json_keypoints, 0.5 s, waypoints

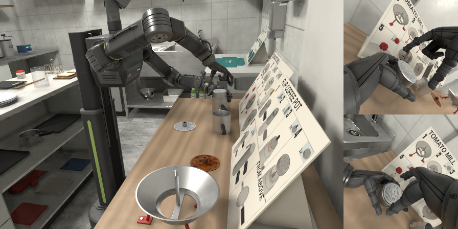R 546 -1 136, 0 0 -100, 97 22 0, 81, tips 12 -11 103, 20 88 105, 5 90 105, -9 34 56, -18 33 50. L 545 -4 84, 5 -100 -9, -100 -5 7, 81, tips 12 11 103, 18 -89 104, 3 -90 105, -11 -90 102, -23 -88 86. Base. Camera 612 -1159 461, -24 90 -38, 97 23 -6
{"right": {"points": [545.8, -0.4, 255.6, 496.7, -12.0, 135.7, 594.7, 10.6, 135.5], "thumb": [12.4, -10.5, 103.2], "index": [20.0, 87.9, 104.7], "middle": [4.9, 90.1, 105.0], "ring": [-8.8, 33.6, 55.8], "little": [-18.1, 32.9, 50.1]}, "left": {"points": [539.0, 115.5, 94.1, 494.5, -6.6, 87.2, 594.7, -1.2, 80.0], "thumb": [12.4, 10.6, 103.2], "index": [17.7, -88.9, 104.1], "middle": [2.9, -90.0, 105.1], "ring": [-10.8, -90.1, 102.1], "little": [-23.2, -87.7, 85.6]}, "base": [0.0, 0.0, 0.000]}

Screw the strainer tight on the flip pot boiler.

{"right": {"points": [546.0, -2.3, 255.1, 497.6, -15.7, 135.1, 595.0, 9.7, 135.1], "thumb": [12.5, -10.7, 103.5], "index": [20.1, 89.6, 104.6], "middle": [4.8, 90.0, 105.0], "ring": [-8.9, 33.7, 55.9], "little": [-17.9, 32.9, 50.2]}, "left": {"points": [539.2, 116.0, 93.6, 494.9, -6.2, 86.8, 595.1, -0.7, 79.6], "thumb": [12.4, 10.6, 103.5], "index": [17.6, -88.5, 105.0], "middle": [2.9, -89.4, 105.9], "ring": [-10.7, -89.4, 102.2], "little": [-23.2, -87.8, 85.6]}, "base": [0.0, 0.1, 0.000]}
